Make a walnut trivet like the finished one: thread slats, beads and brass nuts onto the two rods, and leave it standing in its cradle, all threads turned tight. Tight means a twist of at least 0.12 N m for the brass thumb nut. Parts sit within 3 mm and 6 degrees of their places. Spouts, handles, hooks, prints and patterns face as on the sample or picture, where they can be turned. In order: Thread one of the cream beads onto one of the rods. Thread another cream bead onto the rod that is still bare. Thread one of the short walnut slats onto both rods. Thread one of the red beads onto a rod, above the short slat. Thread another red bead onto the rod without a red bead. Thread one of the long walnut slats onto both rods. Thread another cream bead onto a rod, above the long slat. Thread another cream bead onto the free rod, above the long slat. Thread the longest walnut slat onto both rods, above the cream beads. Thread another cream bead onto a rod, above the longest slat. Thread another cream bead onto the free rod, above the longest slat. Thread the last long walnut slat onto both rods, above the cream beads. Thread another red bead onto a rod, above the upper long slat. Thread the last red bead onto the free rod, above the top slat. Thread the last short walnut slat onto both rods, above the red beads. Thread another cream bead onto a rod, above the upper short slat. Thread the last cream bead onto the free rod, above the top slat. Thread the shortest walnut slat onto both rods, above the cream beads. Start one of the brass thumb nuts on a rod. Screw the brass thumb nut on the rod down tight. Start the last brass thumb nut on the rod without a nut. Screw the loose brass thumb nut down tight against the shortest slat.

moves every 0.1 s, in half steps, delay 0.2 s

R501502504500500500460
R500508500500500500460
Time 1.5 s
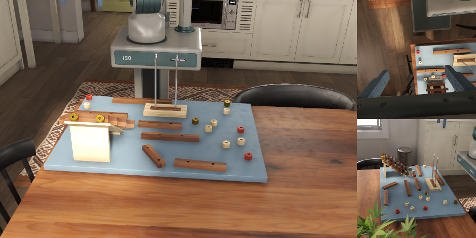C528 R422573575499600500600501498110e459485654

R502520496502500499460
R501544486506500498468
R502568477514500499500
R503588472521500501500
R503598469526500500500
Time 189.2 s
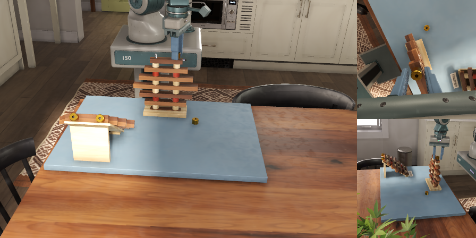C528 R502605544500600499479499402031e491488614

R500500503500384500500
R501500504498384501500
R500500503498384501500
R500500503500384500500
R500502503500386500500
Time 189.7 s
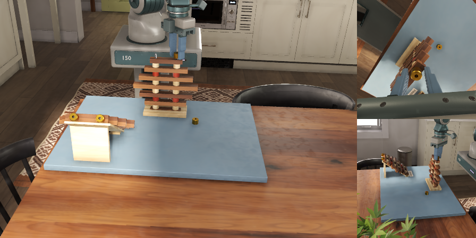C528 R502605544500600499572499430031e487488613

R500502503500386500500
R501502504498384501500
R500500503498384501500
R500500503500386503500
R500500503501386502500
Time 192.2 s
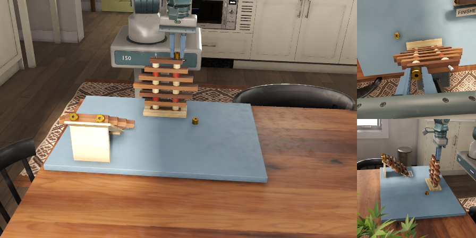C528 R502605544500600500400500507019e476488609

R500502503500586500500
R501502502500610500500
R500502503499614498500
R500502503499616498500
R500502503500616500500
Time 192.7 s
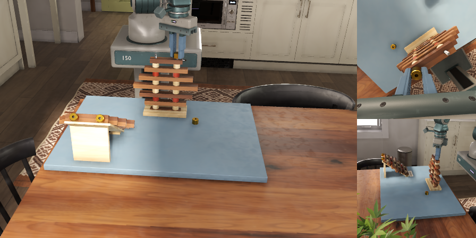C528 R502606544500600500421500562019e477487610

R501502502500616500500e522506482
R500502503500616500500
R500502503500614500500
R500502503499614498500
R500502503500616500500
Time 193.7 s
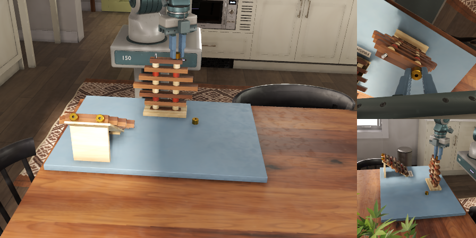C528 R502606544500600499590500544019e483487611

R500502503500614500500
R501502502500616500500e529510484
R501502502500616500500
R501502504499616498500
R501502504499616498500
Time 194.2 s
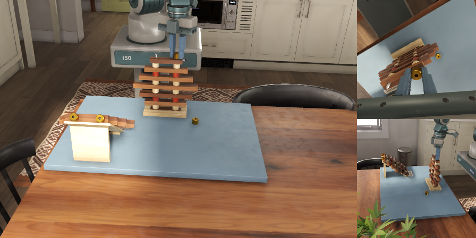C528 R502606544500600500585500448019e486488612

R501502504499616498500
R501502502500614500500
R501502502500614500500
R501502502500616500500e538512487
R503502503499608498500
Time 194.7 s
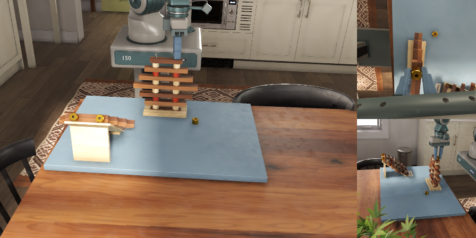C528 R502606544500600499502499400019e489488614

R503502503499570498500
R500502503500530500500
hold
hold
R501502504
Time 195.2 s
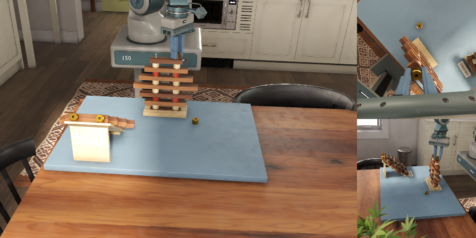C528 R502606544500600499443500418019e493489615

R501502504500498500512
hold
hold
hold
R500500503500476500500
R500500503500434500500
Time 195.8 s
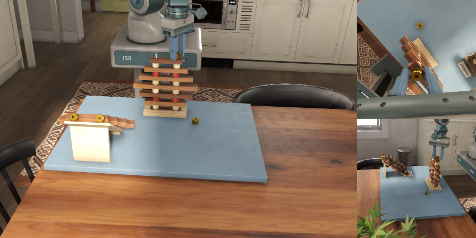C528 R502606544500600500443500418031e493489614

R500500503498400501500
R500498503497386500500
R501500504500384500500
R500500503500384500500
R500500503500386500500
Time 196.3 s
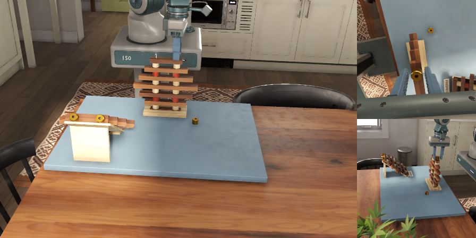C528 R502606544500600499499499400031e490488614

R500500503500386500500
R500500503498384501500
R501500502498384501500
R500500503500386500500
R500502503500386500500
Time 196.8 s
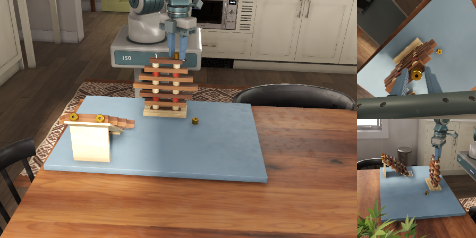C528 R502606544500600499584499446031e486488612

R500502503500384500500
R501502504498384501500
R500500503498384501500
R500500503500386503500
R500500503501386502500
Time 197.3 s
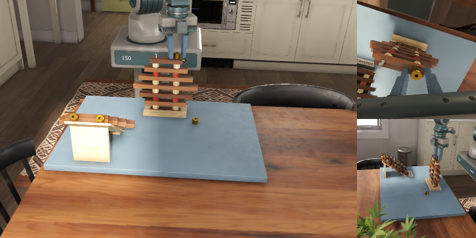C528 R502606544501600499591500542031e483487612

R500502503500384500500
R500502503500384500500
R500502503498384501500
R501500502498386501500
R500500503500386500500
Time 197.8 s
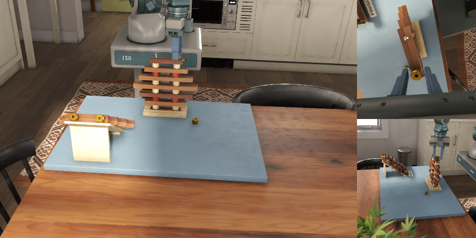C528 R502606544500600499513500599031e480487611

R500500503501384502500e499508477
R500502503501384502500
R501502502498384501500
R500502503500386500500
R498500504500410500500
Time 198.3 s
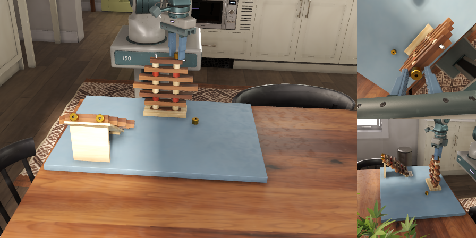C528 R502606544500600500423500564031e478488610

R500500503500452500500
hold
R501502502500498500500
R500502503500500500469
hold
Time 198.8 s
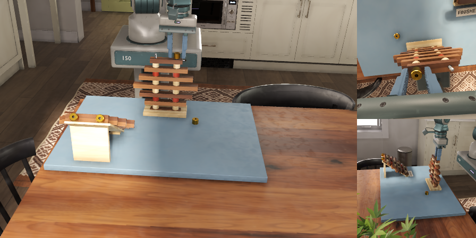C528 R502606544500600499400500507031e476488609

hold
hold
R501500502500524500500
R500502503500568500500
R500502503500602500500
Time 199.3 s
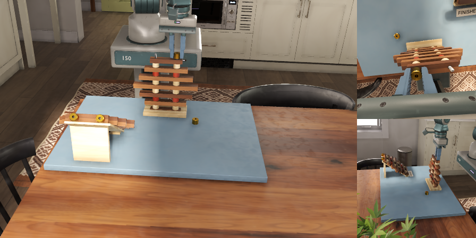C528 R502606544500600499400500507020e476488609

R501502504499614498500
R501502502499614498500
R501502502499614498500
R501502502499616498500
R501502502499616498500
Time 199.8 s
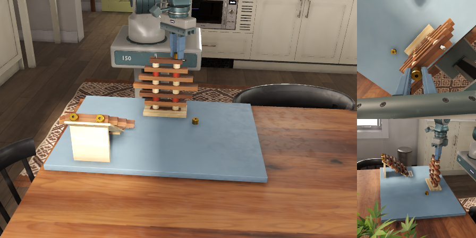C528 R502606544500600499435501576020e478488610

R501502502499616498500
R501502502499616498500
R501502502499616498500e521506485
R501502502499614498500
R501502502499614498500
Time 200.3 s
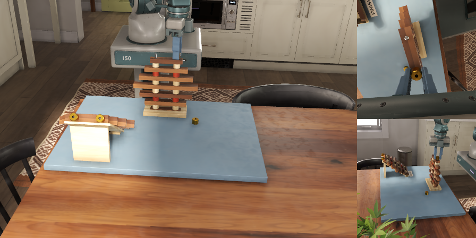C528 R502606544500600500530500595020e481488611

R500502503499616498500
R500502503499616498500
R501502502500616500500
R501502502500616500500
R500502503499616498500
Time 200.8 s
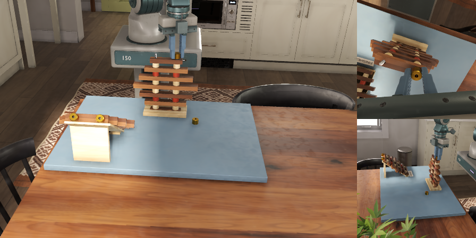C528 R502606544500600499597500526020e484488612

R501502504499614498500
R500502503500614500500
R501502502500616500500e531510485
R500502503499616498500
R501502504499616498500
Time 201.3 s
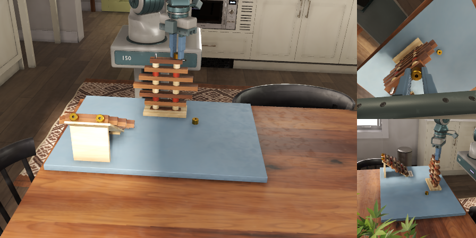C528 R502606544500600500574500432020e486488612

R500502503500616500500
R501502502500616500500
R500502503500616500500
R501502504500590500500
R501500504500548500500
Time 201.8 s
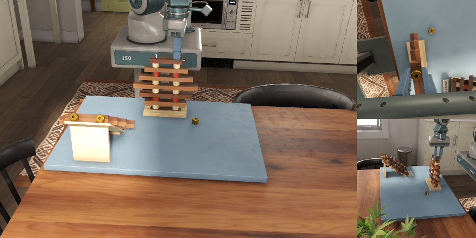C528 R502606544500600500481500402020e491488614

hold
hold
hold
R500500503500500500511
hold
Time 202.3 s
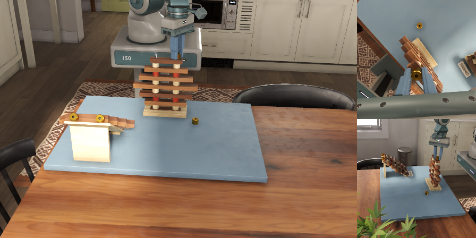C528 R502606544500600499443499418020e493489614

hold
hold
R500502503500476500500
R501502504500434500500
R500500503500402500500
R500498503499390498500
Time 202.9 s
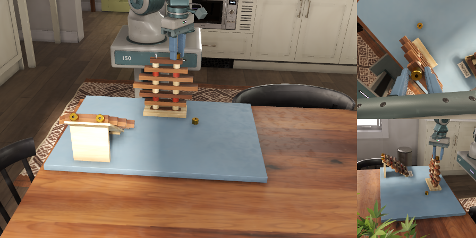C528 R502606544500600500448499415031e492489614

R500500503499390498500
R501500504498390501500
R500500503498388501500
R500500503500388500500
R500500503500388500500
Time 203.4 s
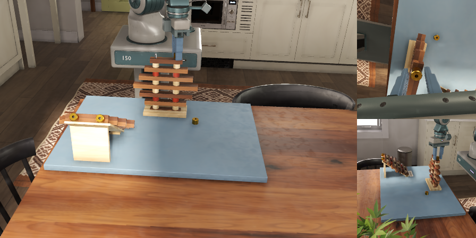C528 R502606544500600499535499406031e488488613

R500500503498388501500
R501500504498388501500
R500502503501390502500
R500502503501390502500
R500502503500388500500
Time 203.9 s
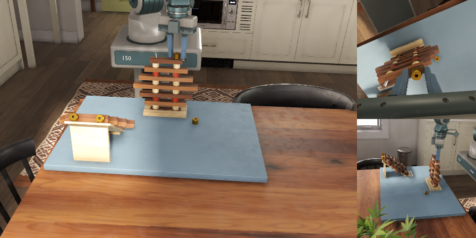C528 R502606544500600499597499477031e484488612

R500500503500388500500
R500500503498388501500e504506479
R501502502498388501500
R501502504500388500500
R500500503500390500500
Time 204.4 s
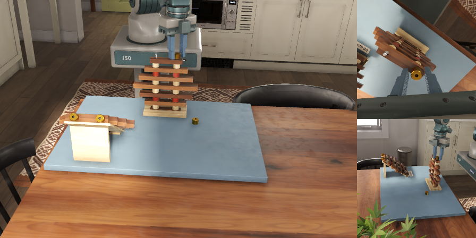C528 R502606544500600499574500568031e482487611

R498500501500390500500
R500500503498388501500
R500502503498388501500
R500502503498388501500
R501502502501388502500
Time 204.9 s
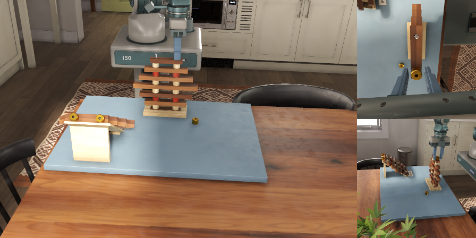C528 R502606544500600499485501599031e480487610

R501500502501388502500
R500500503500388500500
R498500504500412500500
R500502503500454500500
R501502502
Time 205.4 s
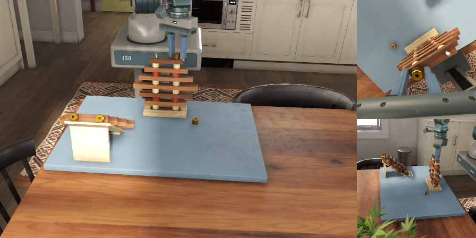C528 R502606544500600500410500543031e477487609

hold
R500500503500500500469
hold
hold
hold
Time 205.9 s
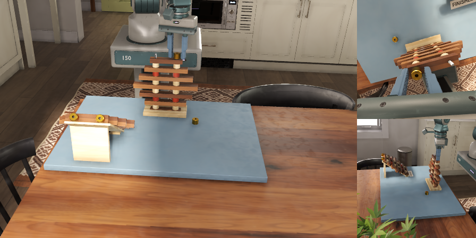C528 R502606544500600500403500524031e477488609

R500502503499524498500
R500502503499566498500
R500502503500600500500
R501502502500612500500
R500502503499614498500
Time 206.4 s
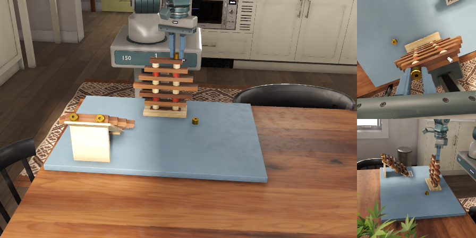C528 R502606544500600499409501542019e477487609

R500502503499614498500
R500502503499614498500
R501502502500614500500
R501502502500614500500e523508484
R500502503499614498500
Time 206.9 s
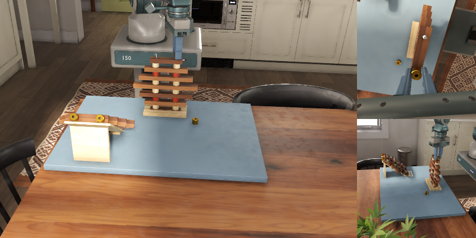C528 R502606544500600499485501599019e479487610

R500502503499614498500
R500502503499614498500
R501502502500614500500
R501502502500614500500
R500502503499614498500
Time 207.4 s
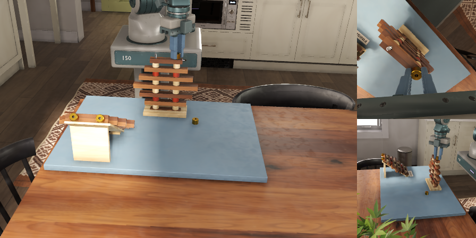C528 R502606544500600499575500566019e482488611

R500502503499614498500
R500502503499614498500
R501502502500614500500
R501502502500614500500e530510486
R501502504499614498500
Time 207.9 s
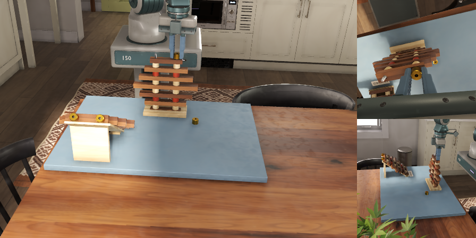C528 R502606544500600499596500473019e485488612

R501502504499614498500
R500502503499614498500
R501502502500614500500
R501502502500614500500
R500502503500592500500
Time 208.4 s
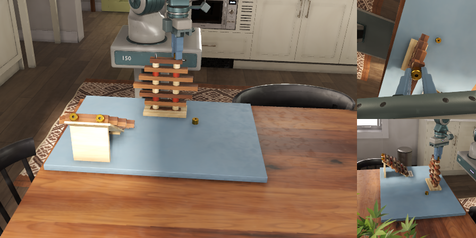C528 R502606544500600499531499405019e489488613

R500502503499552498500
hold
hold
hold
R500502503500528500500
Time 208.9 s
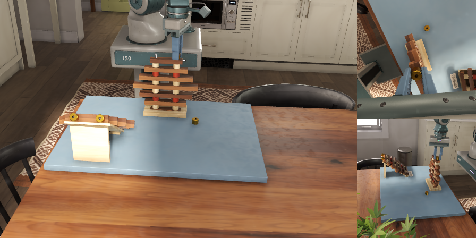C528 R502606544500600499470499405019e491488614

R500502503500552500500e531510485
R501502504500544500500
hold
hold
hold
